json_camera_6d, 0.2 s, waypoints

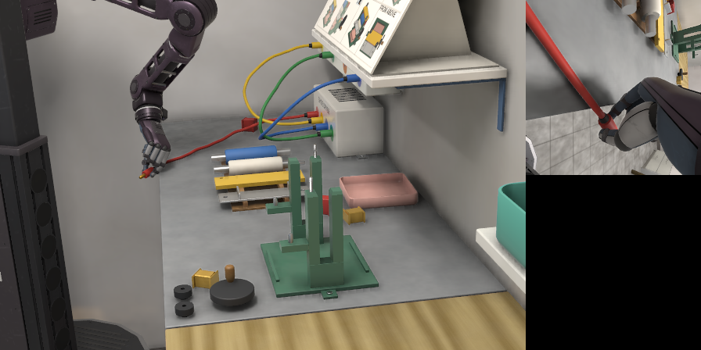R -270 -10 1923, -37 93 9, 72 34 -61, 5, tips 12 27 104, 14 52 105, 6 37 56, -8 34 51, -17 33 46. Base. Camera 1447, -5 -94 -34
{"arm": {"position": [-0.270, -0.010, 1.923], "rotation": [0.596, 0.157, 0.788, 0.715, 0.342, -0.609], "gripper": 0.005, "thumb": [0.012, 0.027, 0.104], "index": [0.014, 0.052, 0.105], "middle": [0.006, 0.037, 0.056], "ring": [-0.008, 0.034, 0.051], "little": [-0.017, 0.033, 0.046]}, "base": [0.000, 0.000, 0.000]}

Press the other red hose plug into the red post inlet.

{"arm": {"position": [-0.270, -0.011, 1.923], "rotation": [0.596, 0.157, 0.788, 0.715, 0.343, -0.609], "gripper": 0.000, "thumb": [0.015, 0.043, 0.099], "index": [0.016, 0.036, 0.099], "middle": [0.006, 0.037, 0.055], "ring": [-0.008, 0.034, 0.050], "little": [-0.017, 0.033, 0.044]}, "base": [0.000, 0.000, 0.000]}
